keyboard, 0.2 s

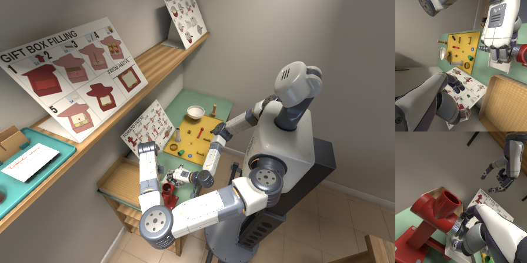R -77 956 522, -40 90 17, -85 -44 31, 43, tips 15 18 124, 24 76 125, 6 76 125, -10 40 62, -21 39 57. L -203 802 584, -55 81 21, -62 -23 -75, 44, tips 15 -17 124, 23 -76 126, 6 -77 125, -10 -40 66, -21 -39 59. Base. Camera 1891, 5 72 70, 100 -6 0

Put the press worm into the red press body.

R> d5 f1 w14 x1
